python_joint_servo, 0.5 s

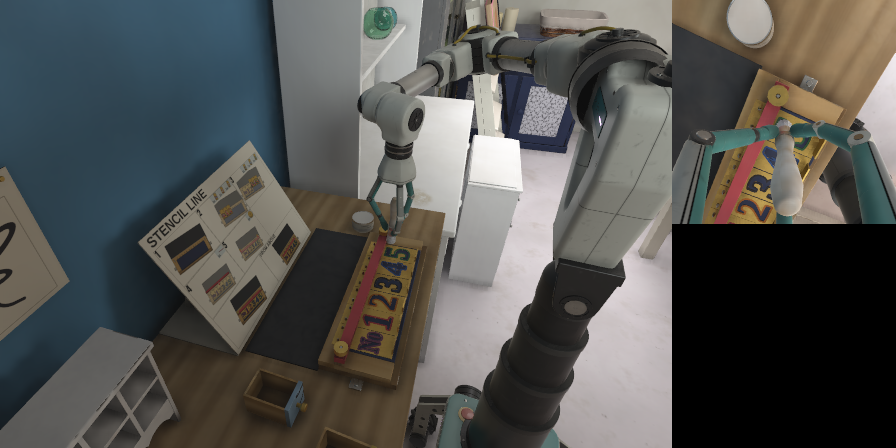R joints 78 54 -93 121 -104 83 68, 373 -159 93, 0 0 -100, -100 0 0, 16, tips 0 -13 198, 12 7 199, -13 8 199. Torso joints 410. Base. Camera 176 634 716, 32 -73 -60, -92 -39 -2
arm.servo_j([1.364, 0.939, -1.620, 2.109, -1.807, 1.446, 1.187])
arm.gripper.move(0.016)
arm.move_thumb(0.000, -0.013, 0.198)
arm.move_index(0.012, 0.007, 0.199)
arm.move_middle(-0.013, 0.008, 0.199)
torso.move(0.410)
base.move(0.000, 0.000, 0.000)

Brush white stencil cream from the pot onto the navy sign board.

arm.servo_j([1.310, 0.884, -1.638, 2.102, -1.868, 1.422, 1.244])
arm.gripper.move(0.001)
arm.move_thumb(0.000, -0.001, 0.194)
arm.move_index(-0.009, -0.002, 0.190)
arm.move_middle(0.008, -0.001, 0.190)
